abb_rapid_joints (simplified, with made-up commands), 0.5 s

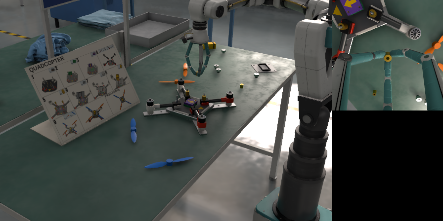R joints 100 17 -93 107 94 -88 130, 519 67 112, 0 -1 -100, 77 -64 0, 11, tips 0 -12 199, 11 6 199, -10 6 199. Torso joints 299. Base. Camera -512 1300 817, 62 -62 -49, -71 -71 0
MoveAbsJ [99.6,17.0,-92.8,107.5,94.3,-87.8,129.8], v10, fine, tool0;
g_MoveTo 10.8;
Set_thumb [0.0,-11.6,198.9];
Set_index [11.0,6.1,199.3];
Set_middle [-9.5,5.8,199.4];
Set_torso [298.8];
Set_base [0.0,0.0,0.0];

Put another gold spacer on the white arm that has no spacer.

MoveAbsJ [99.5,-4.0,-92.7,92.2,94.8,-86.8,135.4], v300, fine, tool0;
g_MoveTo 0.0;
Set_thumb [0.0,-4.3,196.8];
Set_index [1.7,1.0,196.0];
Set_middle [1.0,-0.7,195.4];
